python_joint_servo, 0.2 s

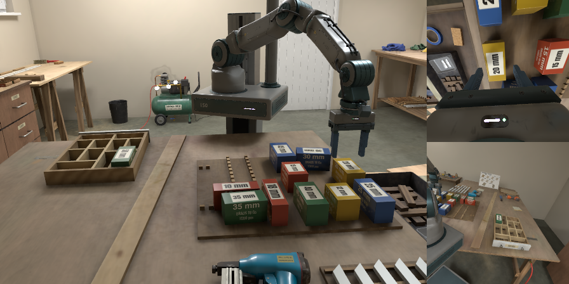R joints -63 63 -22 61 22 60 14, 466 529 106, 0 -1 -100, 45 -89 1, 69. Torso joints 587. Base. Camera 1479 575 485, -86 -39 -34, -41 91 -3
arm.servo_j([-1.099, 1.103, -0.379, 1.065, 0.388, 1.044, 0.247])
arm.gripper.move(0.069)
torso.move(0.587)
base.move(0.000, 0.000, 0.000)

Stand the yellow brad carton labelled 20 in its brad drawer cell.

arm.servo_j([-1.100, 1.111, -0.377, 1.046, 0.389, 1.049, 0.255])
